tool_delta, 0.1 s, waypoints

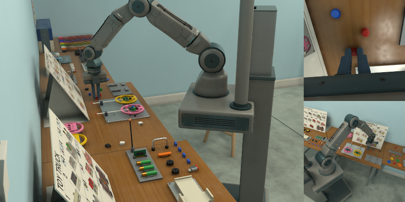R -296 655 1744, 0 100 0, 96 1 28, 10. Base. Camera 674, -1 37 93, 100 3 0

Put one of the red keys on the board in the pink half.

R500501493500501500496 B500500500
